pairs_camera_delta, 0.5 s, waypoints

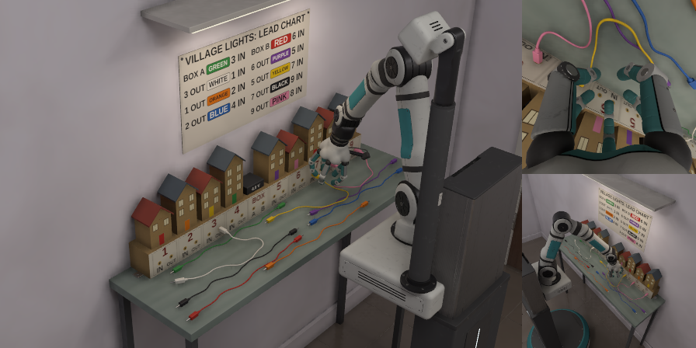R 213 4 2559, -21 72 66, -86 19 -47, 51, tips 0 -34 147, 32 -10 147, 19 27 146, -20 27 147, -32 -10 147. Base. Camera 2229, 1 -86 -50

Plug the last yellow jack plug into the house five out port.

position x=-107 y=+66 z=-105 rotation rx=-7.0 ry=+6.9 rz=-11.1 grip=-1 thumb thumb_x=+0 thumb_y=+0 thumb_z=+0 index index_x=+0 index_y=+0 index_z=+0 middle middle_x=+0 middle_y=+0 middle_z=+0 ring ring_x=+0 ring_y=+0 ring_z=-1 little little_x=+0 little_y=+0 little_z=-1 | base forward=+0 left=+0 turn_left=+0.0
